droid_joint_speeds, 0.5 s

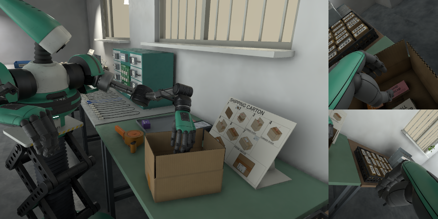R joints 40 100 -25 127 90 -31 13, 490 -271 325, 38 18 -91, 82 39 42, 0, tips 13 43 123, 22 50 125, 3 50 126, -13 51 122, -27 53 109. L joints 67 31 -43 75 76 -78 -12, 603 127 181, -17 -13 -98, -71 70 3, 41, tips 15 -19 124, 21 -74 125, 4 -75 125, -12 -75 122, -27 -77 110. Torso joints 255. Base. Camera 957 -528 574, -50 81 -31, 85 53 1

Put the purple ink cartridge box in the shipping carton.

[0.00, 0.00, 0.00, 0.00, 0.00, 0.00, 0.00, 1.00, 0.000, 0.000, 0.000, 0.000, 0.000, 0.000, 0.000, 0.000, 0.000, 0.000, 0.000, 0.000, 0.000, 0.000, 0.000, -0.21, 0.54, 0.33, 0.83, 0.00, 0.07, 0.43, 0.58, 0.000, 0.000, 0.000, 0.000, 0.000, 0.000, 0.000, 0.000, 0.000, 0.000, 0.000, 0.000, 0.000, 0.000, 0.000, 0.000, 0.000, 0.000, 0.000]
